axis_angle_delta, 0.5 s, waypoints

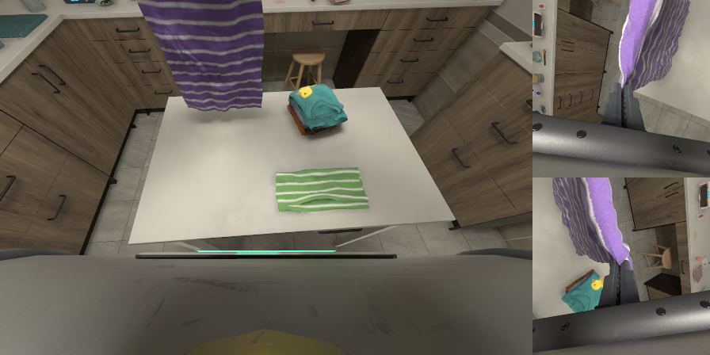R 591 21 1297, 56 20 -80, 82 4 58, 2. L 579 251 1296, 57 -14 -81, -82 -5 -57, 3. Base. Head 0 62. Camera 104 0 1333, 47 0 -88, 0 -100 0

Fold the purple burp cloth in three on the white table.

right position: -0.1 -0.1 -0.8; rotation: -0.55 0.83 0.00 0.9; gripper: 0.0
left position: -0.1 0.0 -0.8; rotation: 0.00 1.00 0.00 0.8; gripper: 0.1
base: 0.0 0.0 0.0
